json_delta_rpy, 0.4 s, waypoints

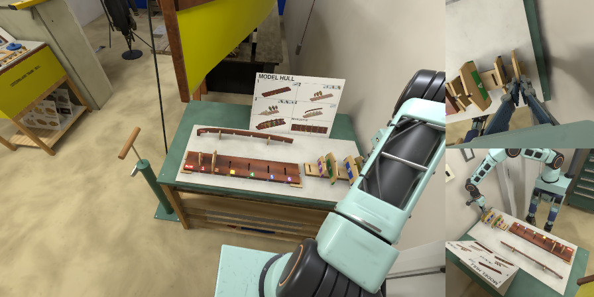R 526 -379 103, 0 0 -100, 1 -100 0, 5. Base. Head 9 52. Camera -5 146 772, 61 10 -78, 15 -99 0

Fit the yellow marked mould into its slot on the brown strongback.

{"arm": {"position": {"x": -1.7, "y": 17.1, "z": 69.1}, "grip": 0.00}, "head": {"pan": 0.0, "tilt": -0.1}}
